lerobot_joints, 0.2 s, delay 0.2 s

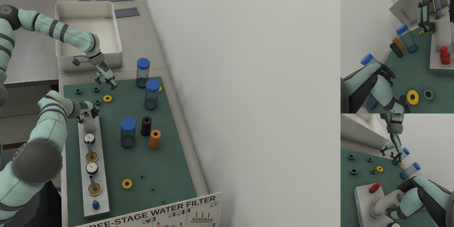R joints 146 22 -102 105 100 -58 109, 404 160 132, 0 1 -100, 88 47 0, 36, tips 12 13 104, 18 62 106, 4 62 105. L joints 102 102 -94 109 139 -52 -9, 492 329 98, -10 -12 -99, -77 64 0, 31, tips 13 -9 91, 13 -69 91, 5 -37 62. Torso joints 169. Base. Camera 459 -421 985, 25 52 -81, 96 -25 14
{"right_j1.pos": 146.1, "right_j2.pos": 21.6, "right_j3.pos": -102.2, "right_j4.pos": 104.9, "right_j5.pos": 100.4, "right_j6.pos": -58.2, "right_j7.pos": 109.4, "right_grip.pos": 45, "right_thumb_x.pos": 12.3, "right_thumb_y.pos": 13.1, "right_thumb_z.pos": 104.4, "right_index_x.pos": 17.8, "right_index_y.pos": 62.5, "right_index_z.pos": 105.7, "right_middle_x.pos": 3.5, "right_middle_y.pos": 61.9, "right_middle_z.pos": 105.2, "left_j1.pos": 101.7, "left_j2.pos": 102.3, "left_j3.pos": -94.3, "left_j4.pos": 109.0, "left_j5.pos": 139.4, "left_j6.pos": -52.2, "left_j7.pos": -8.5, "left_grip.pos": 39, "left_thumb_x.pos": 12.6, "left_thumb_y.pos": -9.2, "left_thumb_z.pos": 91.2, "left_index_x.pos": 12.7, "left_index_y.pos": -69.2, "left_index_z.pos": 91.5, "left_middle_x.pos": 5.3, "left_middle_y.pos": -36.7, "left_middle_z.pos": 62.0, "t1.pos": 169.2, "forward.pos": 0.0, "left.pos": 0.0, "turn_left.pos": 0.0}

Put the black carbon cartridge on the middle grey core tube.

{"right_j1.pos": 148.1, "right_j2.pos": 24.1, "right_j3.pos": -99.7, "right_j4.pos": 102.9, "right_j5.pos": 107.1, "right_j6.pos": -60.7, "right_j7.pos": 104.0, "right_grip.pos": 62, "right_thumb_x.pos": 12.3, "right_thumb_y.pos": 7.1, "right_thumb_z.pos": 104.4, "right_index_x.pos": 17.8, "right_index_y.pos": 70.1, "right_index_z.pos": 105.7, "right_middle_x.pos": 3.5, "right_middle_y.pos": 69.4, "right_middle_z.pos": 105.3, "left_j1.pos": 101.7, "left_j2.pos": 102.3, "left_j3.pos": -94.3, "left_j4.pos": 109.1, "left_j5.pos": 139.3, "left_j6.pos": -52.2, "left_j7.pos": -8.5, "left_grip.pos": 39, "left_thumb_x.pos": 12.6, "left_thumb_y.pos": -9.2, "left_thumb_z.pos": 91.2, "left_index_x.pos": 12.7, "left_index_y.pos": -69.2, "left_index_z.pos": 91.0, "left_middle_x.pos": 5.3, "left_middle_y.pos": -36.8, "left_middle_z.pos": 61.6, "t1.pos": 169.2, "forward.pos": -0.1, "left.pos": 0.1, "turn_left.pos": 0.0}
